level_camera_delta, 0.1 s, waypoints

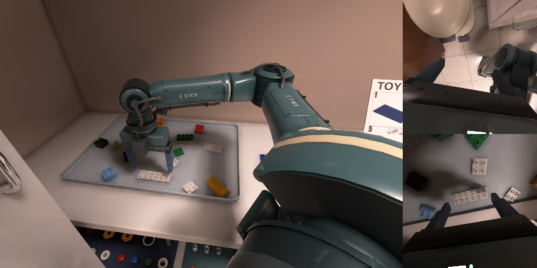R -137 376 373, 1 100 0, 99 -1 -16, 94. L -262 680 -237, -8 99 -10, 53 13 84, 110. Base. Head -50 36. Camera 1208, 0 58 81, 100 0 0

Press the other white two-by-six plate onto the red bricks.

R500520499500500500500 L500500500501500501500 E505500
